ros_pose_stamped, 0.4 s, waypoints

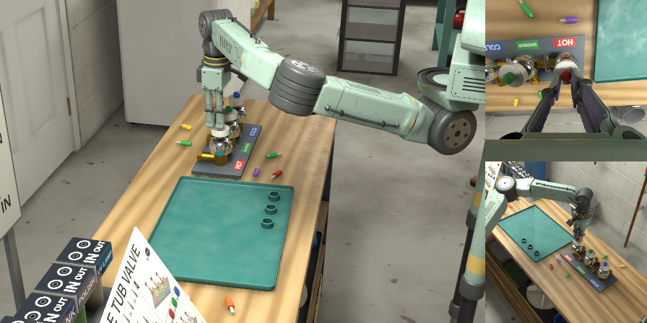R 770 -52 140, 0 0 -100, -6 100 0, 18. Camera 205 1430 869, 28 -84 -47, -95 -32 1
pose: {position: {x: 0.7701, y: -0.0517, z: 0.1402}, orientation: {x: -0.032, y: 0.999, z: 0.000, w: 0.001}}
gripper: {position: 0.0177}

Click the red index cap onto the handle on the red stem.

pose: {position: {x: 0.7700, y: -0.0517, z: 0.1403}, orientation: {x: -0.032, y: 0.999, z: 0.000, w: 0.001}}
gripper: {position: 0.0292}
